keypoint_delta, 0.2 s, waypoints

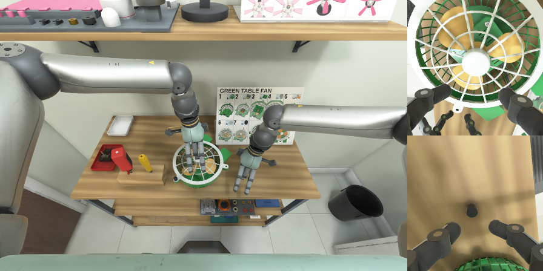R 169 636 324, -15 99 -5, -24 -9 -97, 29, tips 0 -25 145, 23 100 132, 0 22 147, -23 102 129. L -22 517 360, 15 99 -4, 0 4 100, 50, tips 0 34 145, 23 -102 129, 0 -33 146, -23 -102 129. Base. Head 0 50. Camera 699, 0 77 64, 100 0 0

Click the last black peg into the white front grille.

R501502499500500505498499496t500500500i500504497m500500500r500501500 L500500499500501505500501496t500500500i500500500m500500500r500500500 B500500500
